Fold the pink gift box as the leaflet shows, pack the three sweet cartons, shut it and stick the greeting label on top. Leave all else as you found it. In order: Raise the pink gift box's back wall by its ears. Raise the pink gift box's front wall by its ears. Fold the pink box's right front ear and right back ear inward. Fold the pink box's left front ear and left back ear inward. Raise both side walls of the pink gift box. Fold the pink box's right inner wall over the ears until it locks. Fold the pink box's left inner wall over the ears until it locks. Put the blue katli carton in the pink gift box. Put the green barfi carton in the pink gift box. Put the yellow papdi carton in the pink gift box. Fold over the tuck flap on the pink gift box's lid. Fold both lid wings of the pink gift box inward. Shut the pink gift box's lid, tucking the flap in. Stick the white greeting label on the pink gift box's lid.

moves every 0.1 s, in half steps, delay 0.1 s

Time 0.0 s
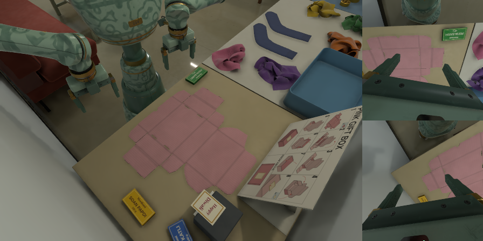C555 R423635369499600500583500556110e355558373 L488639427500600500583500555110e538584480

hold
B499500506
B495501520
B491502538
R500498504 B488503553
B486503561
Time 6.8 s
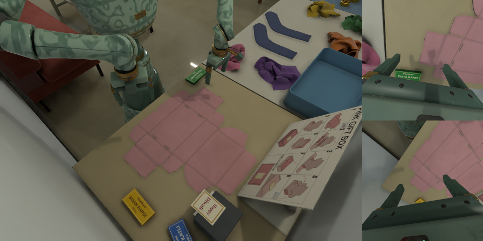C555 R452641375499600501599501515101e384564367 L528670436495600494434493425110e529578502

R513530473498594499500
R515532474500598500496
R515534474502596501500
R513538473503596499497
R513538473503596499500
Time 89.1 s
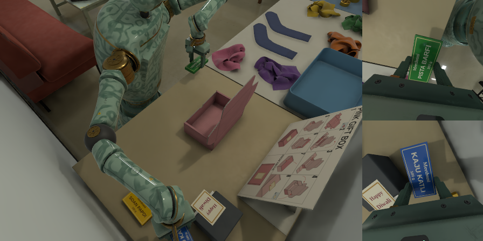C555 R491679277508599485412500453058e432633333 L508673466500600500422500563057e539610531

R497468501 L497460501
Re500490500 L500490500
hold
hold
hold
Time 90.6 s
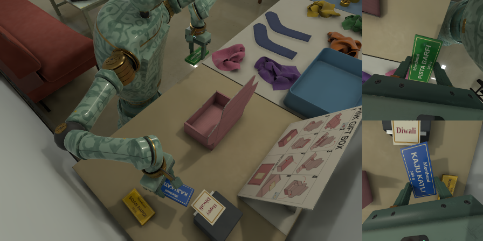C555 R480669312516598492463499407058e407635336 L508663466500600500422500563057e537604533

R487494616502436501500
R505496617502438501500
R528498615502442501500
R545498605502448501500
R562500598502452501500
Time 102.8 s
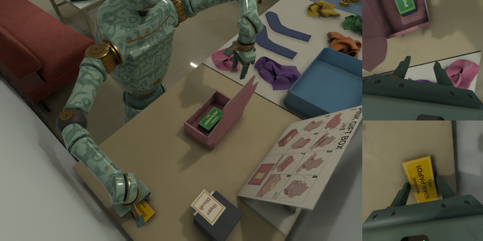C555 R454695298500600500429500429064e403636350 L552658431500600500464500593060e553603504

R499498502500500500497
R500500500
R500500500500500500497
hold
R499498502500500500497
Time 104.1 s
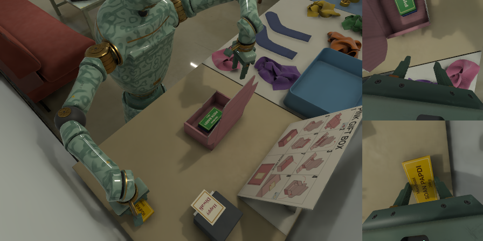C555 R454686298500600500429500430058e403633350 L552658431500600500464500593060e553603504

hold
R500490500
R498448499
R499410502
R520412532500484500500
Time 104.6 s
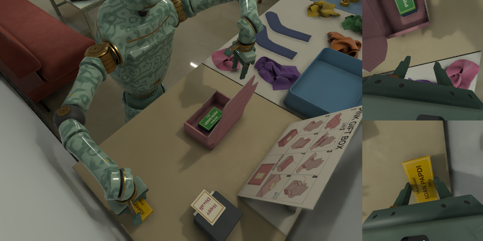C555 R454682298500600500429500430058e404630350 L552659431500600500464500593060e553603504

R547442564500468500500
R564474585500456500500
R567494591500454500500
R567502593500452500500
R567502593500452500500e522488501
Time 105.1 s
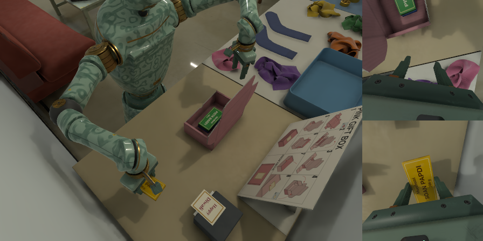C555 R465669313500600500451500413058e404624351 L552659431500600500464500593060e553603504

R568500594502452501500e530492501
R568498594502454501500e537494502
R567502593502454501500e543496503
R568500594501452498500
R567500593501452498500
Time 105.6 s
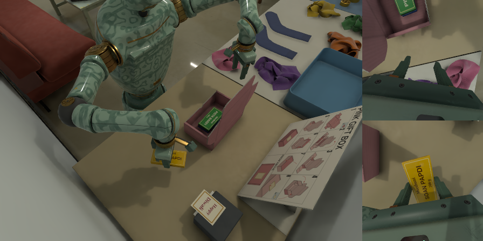C555 R483669337499600500491500400058e413622351 L552658431500600500464500593060e553603504

R567500591501454498500
R567500591500454500500
R567498591500454500500
R567498591501454498500
R566498591503454499500
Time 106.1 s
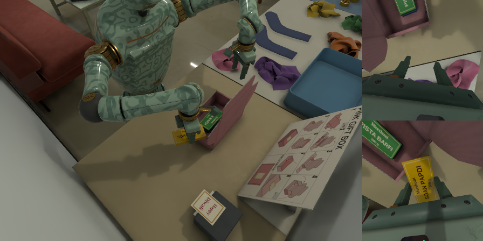C555 R501670360499600499533499406058e429621354 L552658431500600500464500593060e553603504

R566498591502454501500
R567498593500452500500
R567502593499452497500
R564516590501456498500
R540556556500474500500
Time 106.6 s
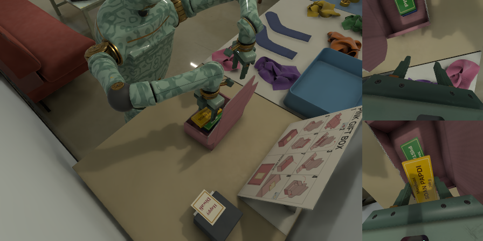C555 R519670384500600500570500428058e450619364 L552658431500600500464500593060e553603504

R515592520500490500500
R498580499
R495544496
R498514499
R498504499501502498517
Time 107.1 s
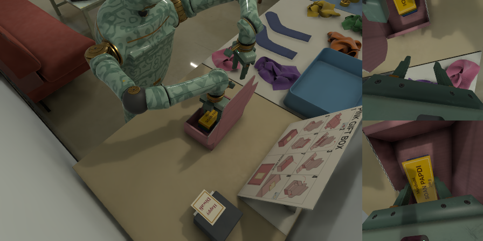C555 R524686391499600500578500437058e456628367 L552659430500600500464500593060e553603504

hold
R498500499500500500500
R499498502
hold
hold
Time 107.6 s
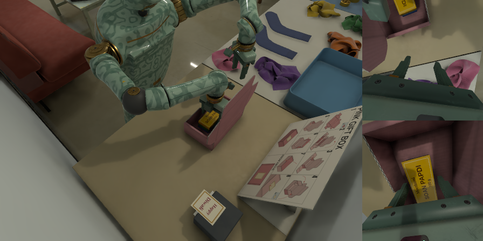C555 R524687391500600500578500437075e456628366 L552658431500600500464500593060e553603504

hold
hold
R501454503 L511484496500470518500
R499412502500500500503 L522468491503438537497
R485398484 L528462487504424544500
R467414462 L527462486502422543500
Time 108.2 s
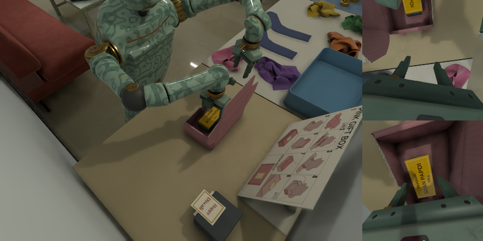C555 R524678391500600500578500437075e456623367 L554655430488599500446494584060e553605502

R448438438 L527462484502422543500
R437458426500500500497e429484462 L527462484502424543497
R432466419 L527462484504424544500
R434468420499500502497 L527462486502426543497
R433466422 L528460487502424543500
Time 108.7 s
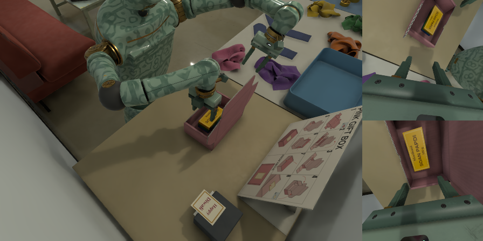C555 R511663376501600500578500437075e441615360 L562646425456588482413462531054e555610500

R435464423499500502497 L528462487502424543497
R443458415504500497500 L525464485506424547500
R465452415511500492497 L519468483511430552497
R514450427521500483500 L512474479517438557500
R560450447531500477497 L504480478523444564500
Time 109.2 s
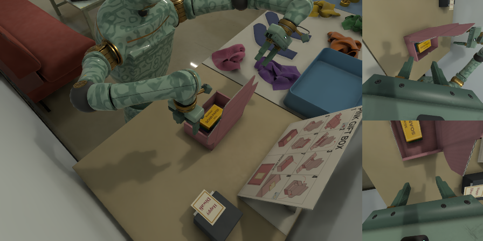C555 R497652354503600504578500437066e424610356 L568636421446568452435429473045e558616506

R587454461534500474500 L499486475528454568500
R588460473532500475497 L494490475528462571500
R560474484519500483500 L487494472531466574500
R526490497508502493497 L486494473530468576500
L483494474530470576500
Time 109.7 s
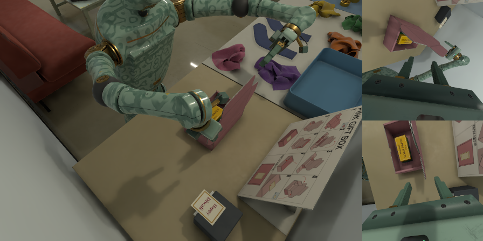C555 R514642344522593529578502437060e441611361 L568633414433545441502422438045e559622501

R499500502498500499497 L483496474530472576500
L484498473530472578500
R499500502500500500497 L487496472531472579500
R499498502 L486494473530472576500
R499498502500500500497 L485494475529472574500e510530545
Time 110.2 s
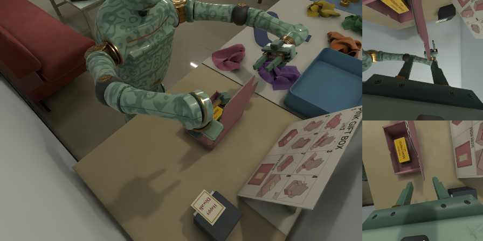C555 R515642344523593529578501437051e441611361 L564632407429513431562465430045e560633503

L489496486519480549500
R499498502500500500497 L495498496508492521500
hold
hold
L477500478499500497500
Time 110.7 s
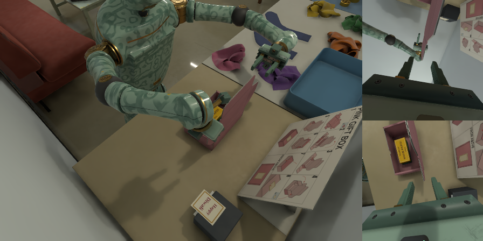C555 R515642344523593530578501437045e441611362 L562631403437499422578501437045e562637509

L460500454499500497496
L454500447
R498500499500500500497 L462498458500500500495
R499498502 L478498476
L491498491500500500480
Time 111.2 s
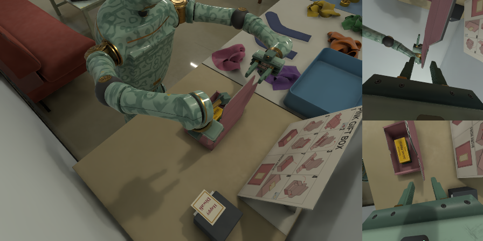C555 R515642344523593530578501437042e441611362 L554632394437500422578500437040e560638503

hold
L499498502500500500479
hold
L496500505495500496500
L478504518481500475500
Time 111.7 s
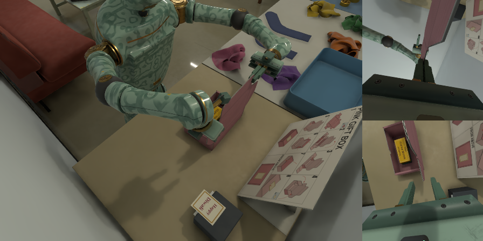C555 R515642344522593530578501437042e441611362 L553632393437500423577501437002e560638502

L460508532465500457500
L456514537457500446500
L463518531456500444500
L470520526455500441500
L475522519453500440500
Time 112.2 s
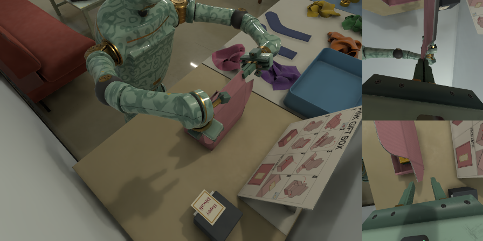C555 R514641344523593530578501437042e441611362 L545633399437500423570457443002e562643512

L482524514453500440500
L489526510454500443500
L492528507454500443500
L493530506456500444500
L496530505456502444500
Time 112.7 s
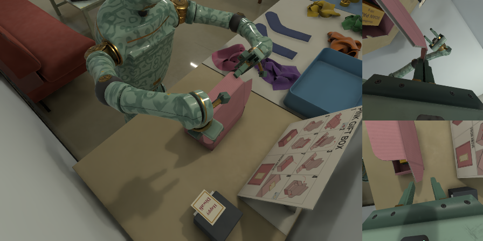C555 R514641344523593530578501437042e441611362 L540638403437499422535410473002e561651516

L496532503457502442500
L500530500456500444500
L504530497456500444500
L506530496456500444500
L507530494456500444500
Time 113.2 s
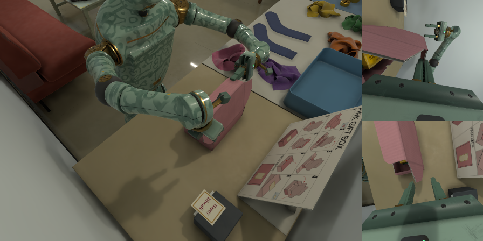C555 R514641344523593530578501437042e441611362 L540644404436499423485402513002e559659516

L513526491456498444500
L518524484456498444500
L521522483456498444500
L518520484459498447500
L511516490474496466500
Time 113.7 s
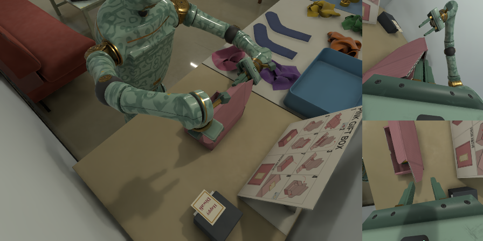C555 R515642344523593530578501437042e441611362 L543650401436499423443434549002e556664511

L504510495491496487500
hold
L504506497
hold
hold
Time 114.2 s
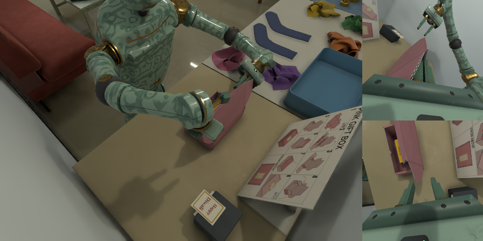C555 R514641344523593530578501437042e441611362 L544651400436500423434450555002e556665509

hold
L500498500521498525500
L497490501541498553500e508480511
L497482501553498565500
L499480502555500566500
